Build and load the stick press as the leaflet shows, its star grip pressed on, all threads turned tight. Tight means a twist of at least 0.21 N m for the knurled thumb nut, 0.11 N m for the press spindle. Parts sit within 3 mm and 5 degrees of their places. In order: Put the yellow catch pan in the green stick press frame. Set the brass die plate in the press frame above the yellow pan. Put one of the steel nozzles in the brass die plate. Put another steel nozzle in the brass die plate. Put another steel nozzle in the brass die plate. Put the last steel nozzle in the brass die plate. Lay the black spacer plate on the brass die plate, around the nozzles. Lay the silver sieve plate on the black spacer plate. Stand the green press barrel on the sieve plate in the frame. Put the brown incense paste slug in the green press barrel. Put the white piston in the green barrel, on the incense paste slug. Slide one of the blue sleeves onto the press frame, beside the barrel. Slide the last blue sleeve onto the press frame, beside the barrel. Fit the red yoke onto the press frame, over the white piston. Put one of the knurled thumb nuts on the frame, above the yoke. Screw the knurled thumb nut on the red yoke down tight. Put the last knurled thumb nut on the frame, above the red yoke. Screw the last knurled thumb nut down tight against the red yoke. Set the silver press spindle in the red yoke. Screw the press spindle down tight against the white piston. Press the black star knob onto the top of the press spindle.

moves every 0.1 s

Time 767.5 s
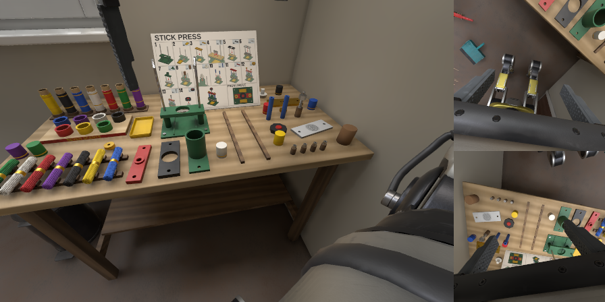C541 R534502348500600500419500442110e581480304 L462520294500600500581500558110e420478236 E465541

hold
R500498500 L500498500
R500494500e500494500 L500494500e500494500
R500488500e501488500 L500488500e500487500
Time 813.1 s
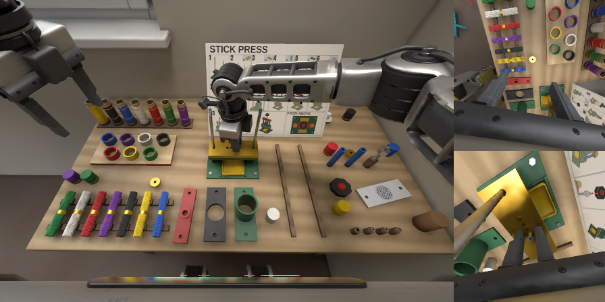C555 R510613333513599497526500597020e567541308 L437560310500600500534500594070e381527270 E500555

R500494500
R500484500
R500471500
R500459500
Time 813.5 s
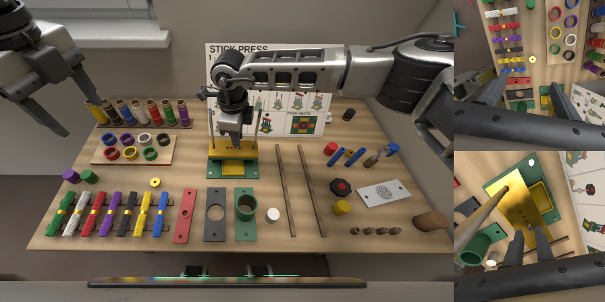C555 R510604333512599497526500597020e568538308 L437560310500600500534500594070e381527270 E500555

R500451500
R500448500
R500448500
R500450500
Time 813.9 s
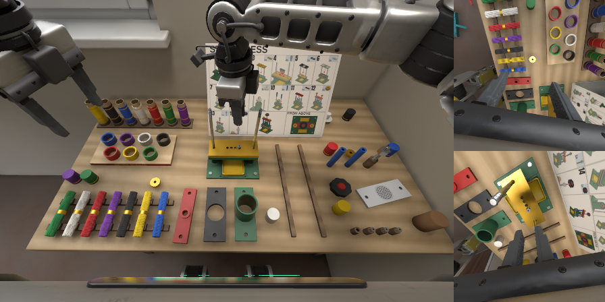C555 R509581333512599497526499597020e570526309 L437560310500600500534500594070e381527270 E500555

R503457498
R509466494500499500500
R518480489500498501500
R528495484500498501500
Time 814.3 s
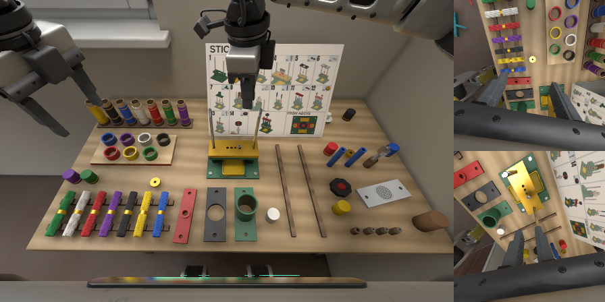C555 R515568330511599498524499597020e575519307 L437560310500600500534500594070e381527270 E500555

R535507480500498500500
R539516477500497500500
R540522475499497501500
R540524475499497501500e542511477
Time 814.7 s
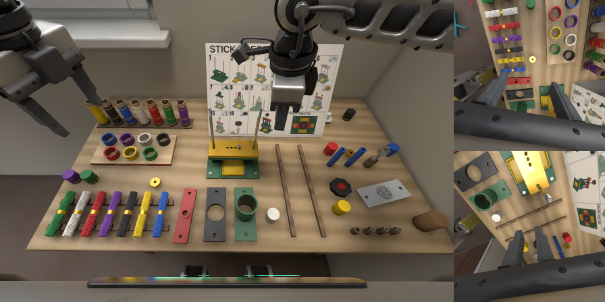C555 R533576319510599498520500598020e593523300 L437560310500600500534500594070e381527270 E500555

R540524475500497501503e541510473
R539524475500496501500e538510470
R540524475500496500500
R540522475500497501500
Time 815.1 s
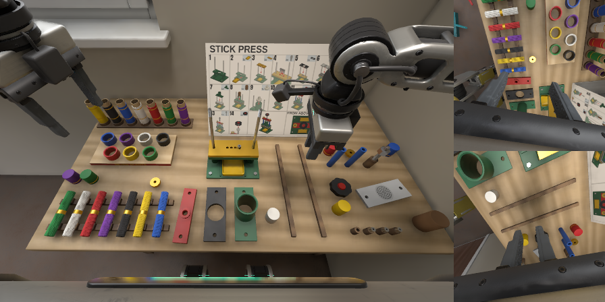C555 R550586308509600500515499599023e611527287 L437560310500600500534500594070e381527270 E500555

R540521473499497501500
R540520472500496501500
R540519473500496501500
R541518472500497500500
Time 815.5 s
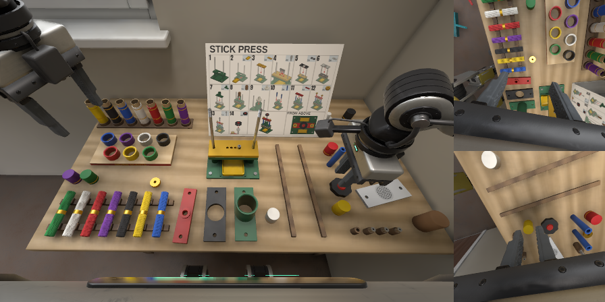C555 R568595296507600500509499600023e626531265 L437560310500600500534500594070e381527270 E500555

R541518472500497500503
R540518472500497501500
R539521472499497501500
R537526473500497500500
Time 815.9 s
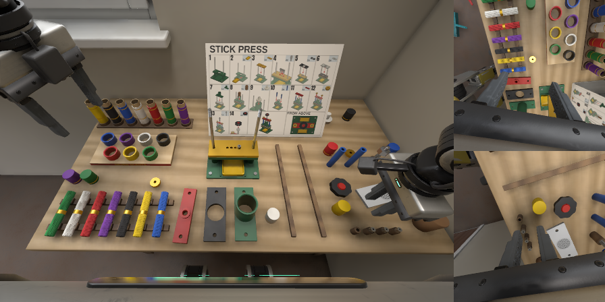C555 R586604284506600500504500600026e632529238 L436560310500600500534500594070e381527270 E500555

R531530478500497500500
R522533485
R513531491500498500500
R505525496
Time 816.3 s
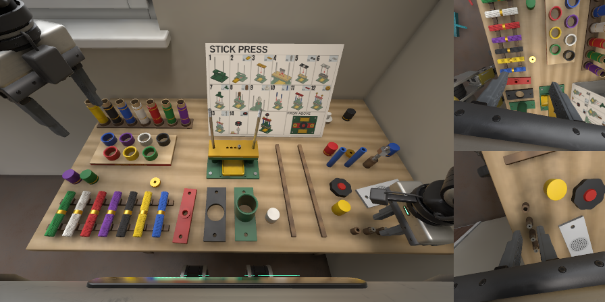C555 R594618277506600500500500600026e632527229 L436560310500600500534500594070e381527270 E500555

R501515499
R500506500
hold
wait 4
R499500501
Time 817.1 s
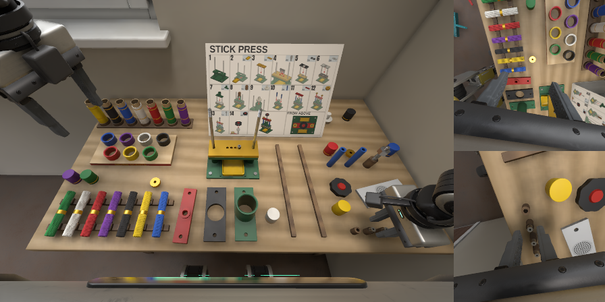C555 R594621277506600500501500600026e632527231 L437560310500600500534500594070e381527270 E500555

hold
hold
hold
R502507500
R503514500
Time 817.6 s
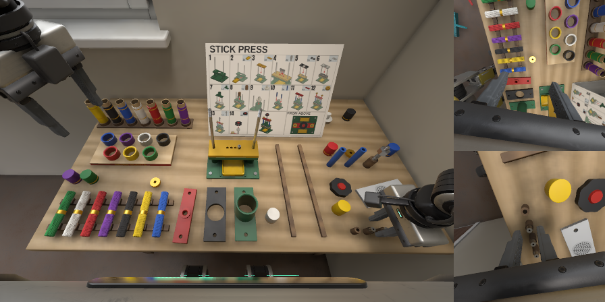C555 R595622278506600500501500600026e632528232 L437560310500600500534500594070e381527270 E500555

R501516499
R500514499
R500509500
R500504500500500501500
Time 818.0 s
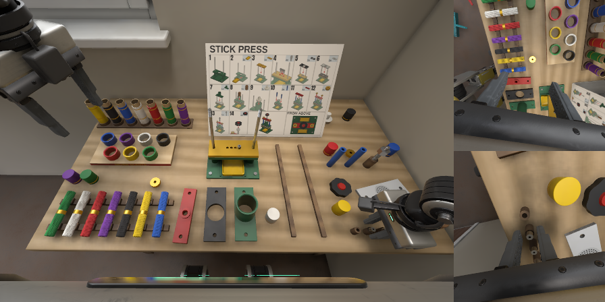C555 R595628278506600500500500600026e632530236 L437560310500600500534500594070e381527270 E500555

hold
hold
hold
R500500500500500500475
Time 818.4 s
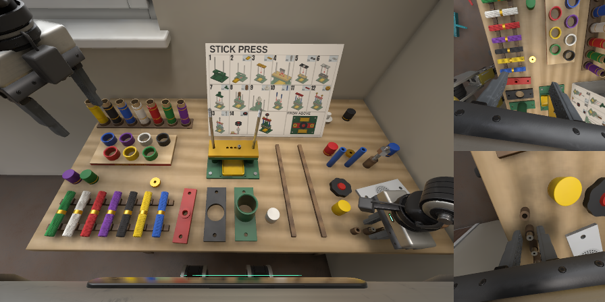C555 R595628278505600500500500600026e632529236 L437560310500600500534500594070e381527270 E500555

hold
hold
hold
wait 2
R500490500
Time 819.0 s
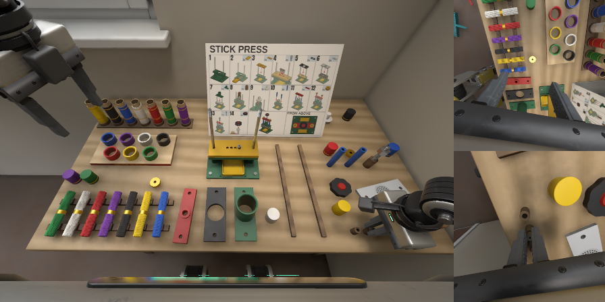C555 R595628278505600500500500600010e632529236 L437560310500600500534500594070e381527270 E500555

R499479501
R493471505
R485467509500502500500
R475468515499503500500
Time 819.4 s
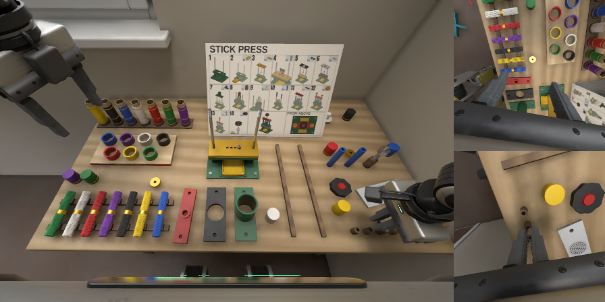C555 R592616280505600500502499600010e632527232 L437560310500600500534500594070e381527270 E500555

R467471521499503500500
R463473525500503500500
R461475525500503500500e493506552
R460477525500503500500
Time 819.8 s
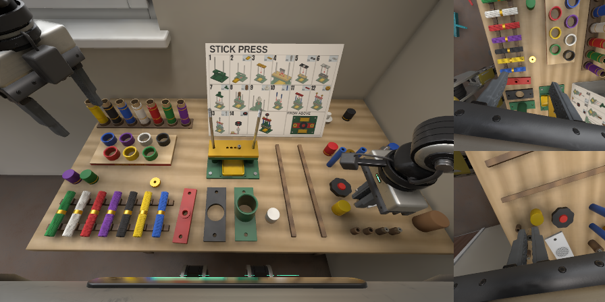C555 R576604290505600499506500600010e630531250 L437560310500600500534500594070e381527270 E500555

R461478526500503500500
R460479526500503500500
R460478526500504500500
R460478525500504500500
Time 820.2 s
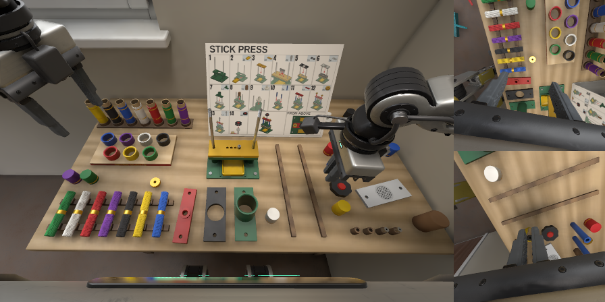C555 R558594301506600499512500599010e621531274 L437560310500600500534500594070e381527270 E500555

R460478525501504501500e470490542
R460478525501504501500
R460478526500503500500
R460478526500503500500
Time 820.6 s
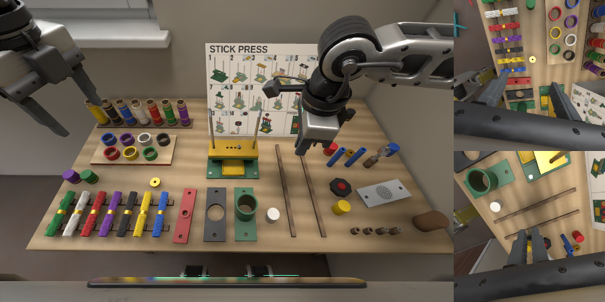C555 R540584312506600499517500598010e606526292 L437560310500600500534500594070e381527270 E500555

R460477526501503500500
R460478525501503500500
R460480525500503501500
R461483526500503501500
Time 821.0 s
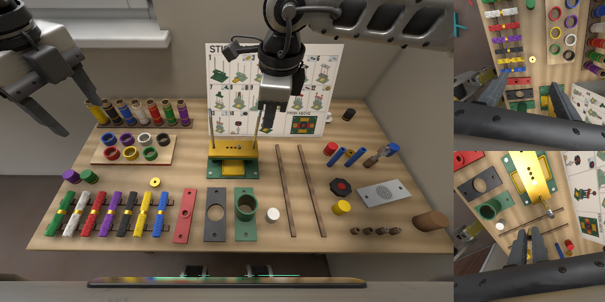C555 R522574323505600498522500597010e588522303 L437560310500600500534500594070e381527270 E500555

R463488525500503500500
R468497520501502500500
R476508515501501500500
R487523509
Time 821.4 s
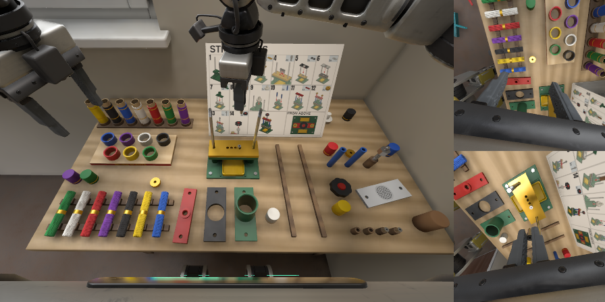C555 R508573332506600498526500597010e573521308 L437560310500600500534500594070e381527270 E500555

R496536504501501501500
R500545501
R500550500500500500500
R500547500
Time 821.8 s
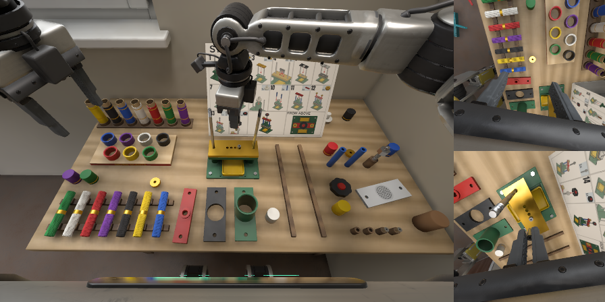C555 R507591333505600499526500596010e571531309 L437559310500600500534500594070e381527270 E500555

R500540500
R500530499
R500521500
R500510500
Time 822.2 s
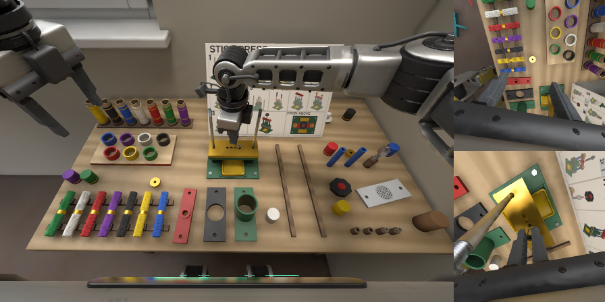C555 R507605333505600499526500597010e570538308 L437560310500600500534500594070e381527270 E500555

hold
hold
hold
R501501500
R501502499
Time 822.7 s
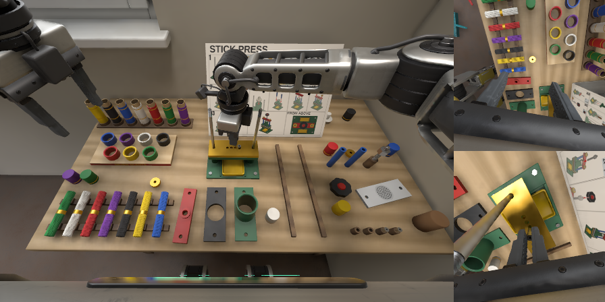C555 R507606333505600499526500597010e570538308 L437560310500600500534500594070e381527270 E500555

R501504499
R501505500
R501505500
R500504500
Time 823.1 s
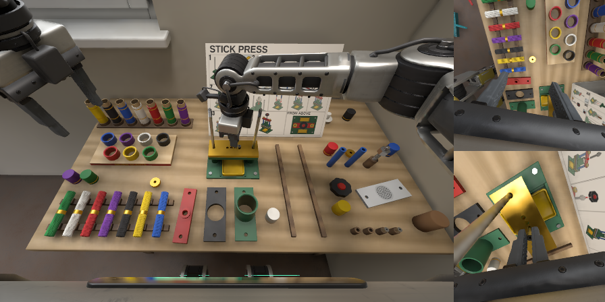C555 R507608333505600499526500597010e570539308 L437560310500600500534500594070e381527270 E500555

R500505500
R500505500
R500505500
R500505500
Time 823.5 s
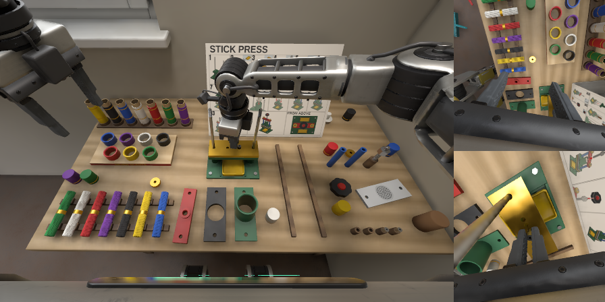C555 R507610333505600499526500597010e570540308 L437560310500600500534500594070e381527270 E500555

R500505500
R501506500
R500500500
R501500500
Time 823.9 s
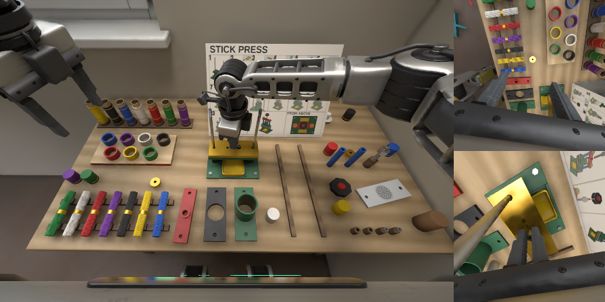C555 R507611333505600499526500597010e570541308 L437560310500600500534500594070e381527270 E500555

hold
hold
hold
hold
R501496499
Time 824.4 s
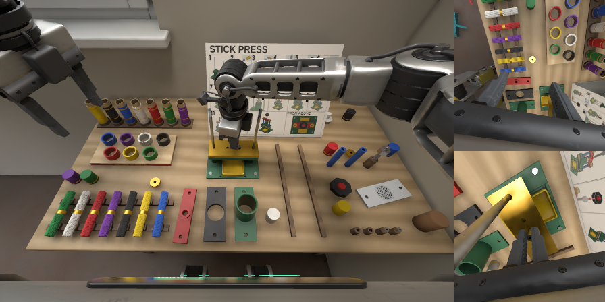C555 R507611333505600499526500597010e570541308 L437560310500600500534500594070e381527270 E500555

R501492499
R500491499
R500492500
hold
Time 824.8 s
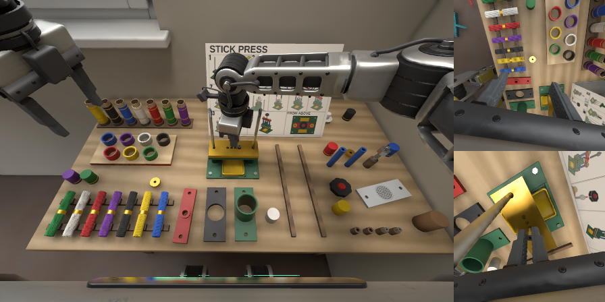C555 R507607333505600499526500597010e571539308 L437560310500600500534500594070e381527270 E500555

hold
R500500500
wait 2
R500502500
R500504499
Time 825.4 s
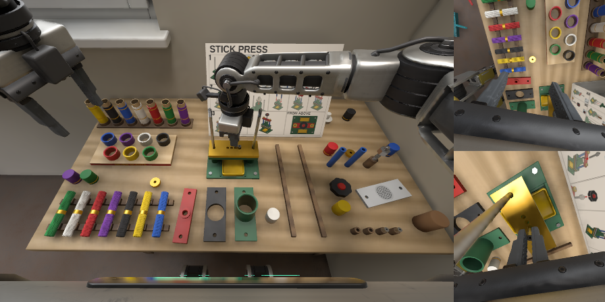C555 R507607333505600499526500597010e571539308 L437560310500600500534500594070e381527270 E500555

R500506499
R499505500
R500505500
R500507500
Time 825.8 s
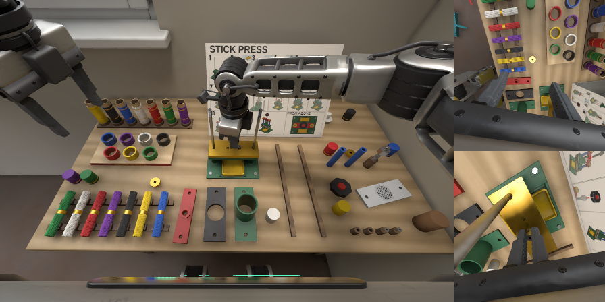C555 R507610333505600499526500597010e570540308 L437560310500600500534500594070e381527270 E500555

R500506500
R500505500
R501505500
R501507500
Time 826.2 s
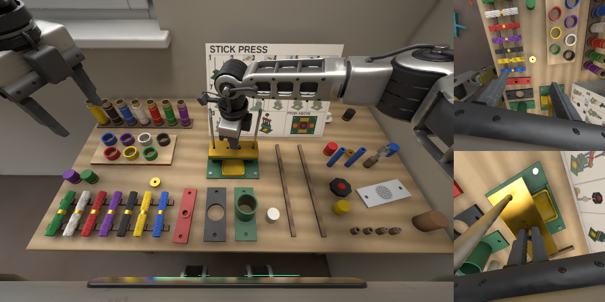C555 R507611333505600499526500597010e570541308 L437560310500600500534500594070e381527271 E500555

R500500500
R501500500
hold
hold
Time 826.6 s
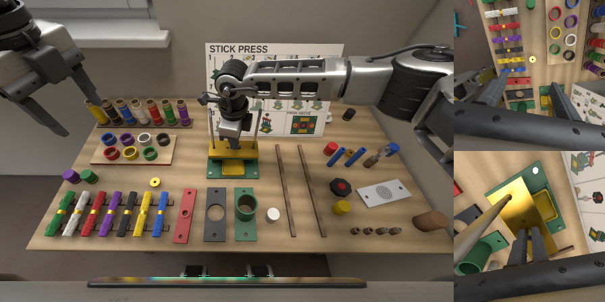C555 R507611333505600499526500597010e570541308 L436560310500600500534500594070e381527270 E500555

hold
hold
R500496500
R500492500
R500491500
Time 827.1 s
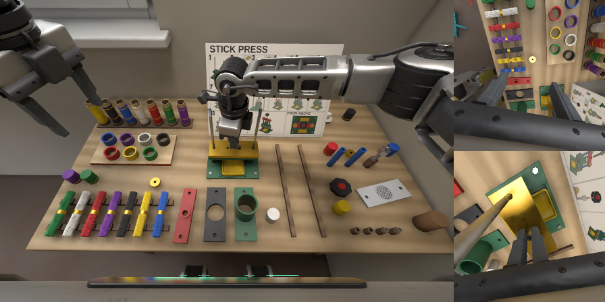C555 R507609333505600499526500597010e570540308 L437560310500600500534500594070e381527270 E500555

R501492500
hold
R500499500
hold
hold
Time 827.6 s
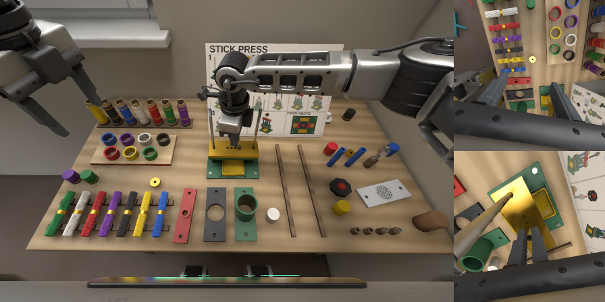C555 R507607333505600499526500597010e571539308 L437560310500600500534500594070e381527270 E500555

hold
R499502500
R498503500
R499504500
R500505500
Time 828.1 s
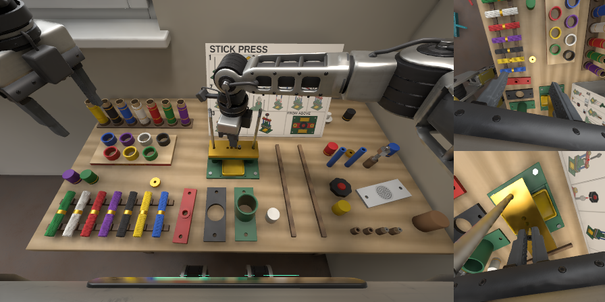C555 R507608333505600499526500597010e570539308 L437560310500600500534500594070e381527270 E500555

R500505500
R500505500
R500505500
R500505500
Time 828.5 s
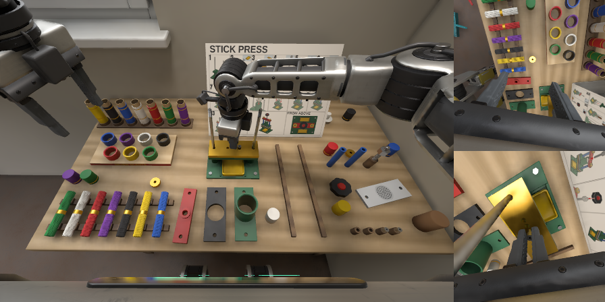C555 R507610333505600499526500597010e570540308 L437560310500600500534500594070e381527270 E500555

R500504500
R500505500
R500505500
R500505500
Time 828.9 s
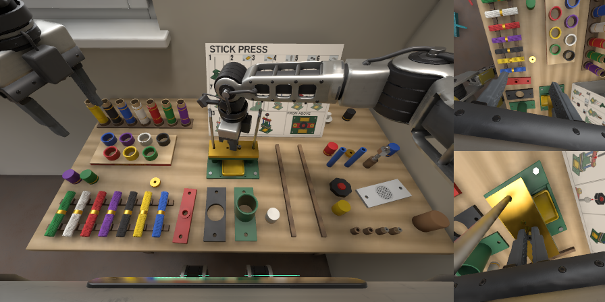C555 R507612333505600499526500597010e570542307 L437560310500600500534500594070e381527270 E500555

hold
hold
R501501500500500500510
hold
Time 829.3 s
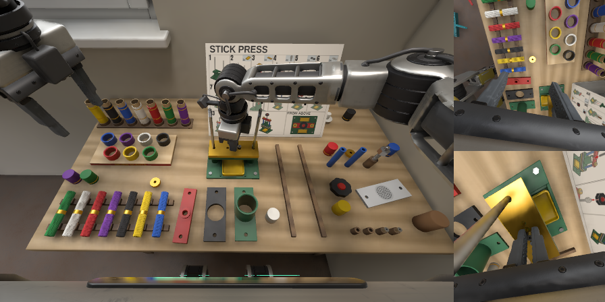C555 R507613333505600499526500597018e570542307 L437560310500600500534500594070e381527270 E500555

hold
hold
R500498500
R500489500
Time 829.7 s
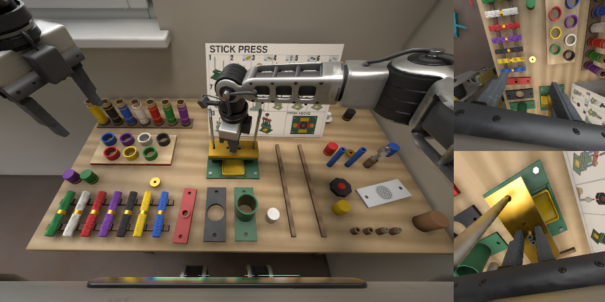C555 R507612333505600499526500597020e570542307 L437560310500600500534500594070e381527270 E500555

R500477500
R500463500
R500452500
R501447499
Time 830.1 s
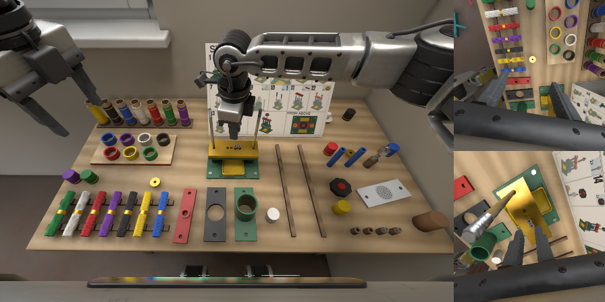C555 R507595333505600499526500597020e572534308 L437560310500600500534500594070e381527270 E500555

R505447497500499500500
R512450493500498500500
R520453488500498500500
R529460483500498501500
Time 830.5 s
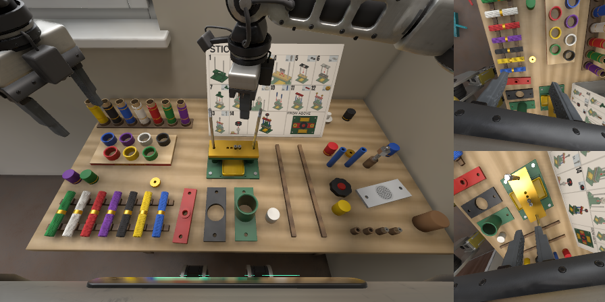C555 R514573329504600500524499597020e578523307 L437560310500600500534500594070e381527270 E500555

R537469479499497501500
R542478476499497500500
R544486474500497500503
R546493473500497501500
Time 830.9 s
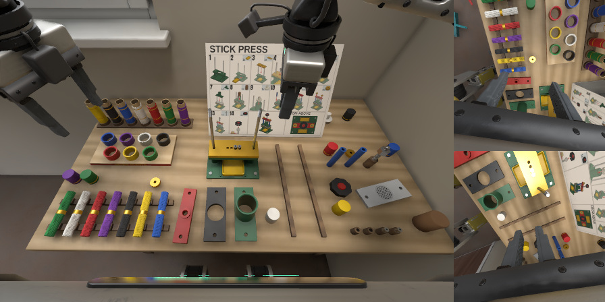C555 R533564318503600501519499598023e597519298 L437560310500600500534500594070e381527270 E500555

R547498473499497501500
R547504473499497500500
R547508473499497500500
R546512473499497501500e538506450
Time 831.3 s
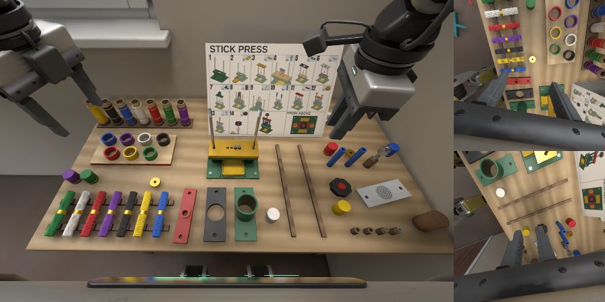C555 R554566306502600500515500599023e616522281 L437560310500600500534500594070e381527270 E500555

R545516473500497501500
R544518474500497500500
R543521475499497500500
R542524476499497500500
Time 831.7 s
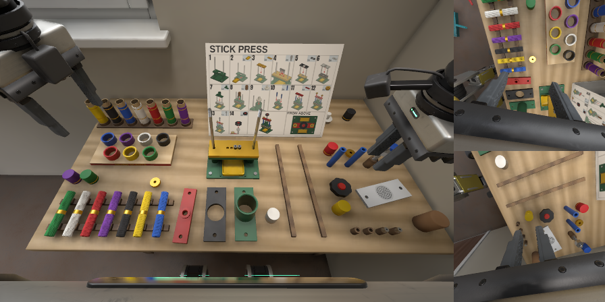C555 R573574295501600500510500600023e629526255 L437560310500600500534500594070e381527270 E500555

R541527477500497501503
R539530478
R537533478500498500500
R534536480500497500500
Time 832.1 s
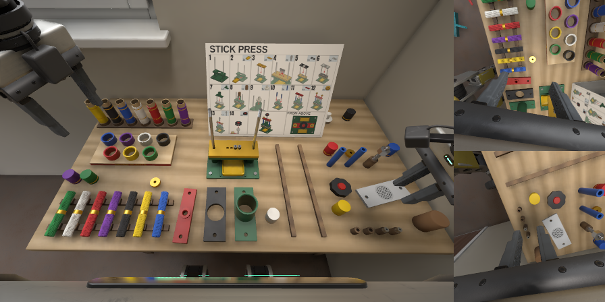C555 R590588285499600500506500600026e632526228 L437559310500600500534500594070e381527270 E500555

R532539482500497500500
R528543485500497500500e496496479
R522546488500498501500e498500491
R515545491500498501500
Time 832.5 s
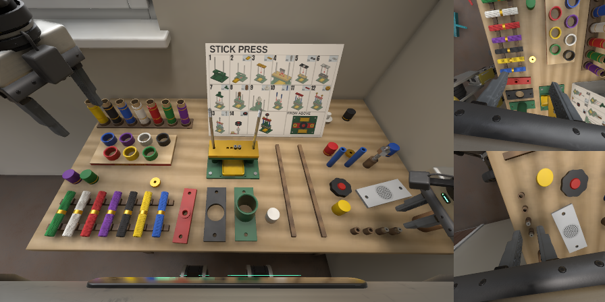C555 R601608279498600500502500600026e630525218 L437560310500600500534500594070e381527270 E500555

R510541494500498500500
R505531497
R501521499
R500510500
